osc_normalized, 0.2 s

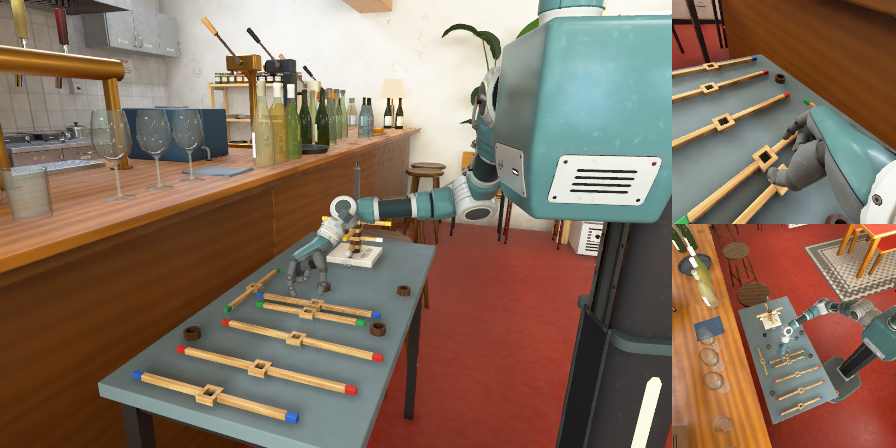R 452 -303 783, -10 41 -91, 95 30 3, 30, tips 15 15 124, 15 78 125, 7 43 74, -10 40 66, -22 39 60. Base. Camera 264 592 1215, 13 -95 -28, -99 -13 1

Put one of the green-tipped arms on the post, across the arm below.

[-0.025, 0.048, -0.061, 0.000, 0.000, 0.000, 0.36, 0.000, 0.000, 0.000, 0.000, 0.000, 0.000, 0.000, 0.000, 0.000, 0.000, 0.000, 0.000, 0.000, 0.000, 0.000, 0.000, 0.000, 0.000]
